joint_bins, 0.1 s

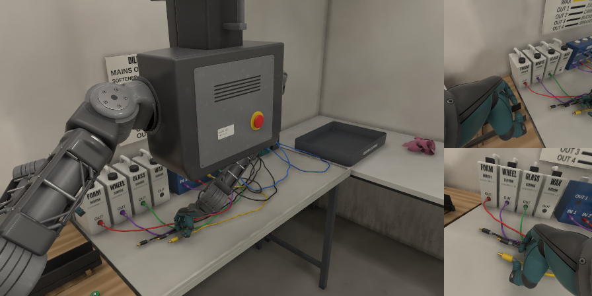R joints 35 36 -113 110 -25 -67 135, 256 -35 24, 5 38 -92, 99 -13 0, 11, tips 17 29 106, 18 66 108, 6 44 74, -10 41 66. L joints -50 51 24 141 60 -57 29, 300 273 248, -20 -41 -89, -98 8 18, 11, tips 17 -29 106, 17 -66 108, 7 -43 74, -10 -40 66. Torso joints 547. Base. Camera -588 515 789, 68 -62 -39, -69 -73 -3

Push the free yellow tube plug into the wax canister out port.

126 123 130 122 128 129 130 30 128 128 128 128 128 128 128 128 128 128 128 128 128 128 128 128 128 128 128 29 128 128 128 128 128 128 128 128 128 128 128 128 128 128 128 128
